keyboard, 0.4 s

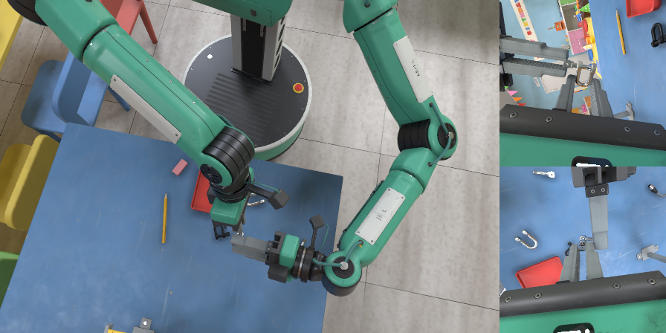R -15 744 87, 8 92 -39, -29 -36 -89, 10. L -17 766 47, -94 19 27, 6 91 -41, 23. Camera 1727, 1 96 27, 100 -1 0

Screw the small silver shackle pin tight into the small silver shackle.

R> k2 q16 j7 z15 L> x23
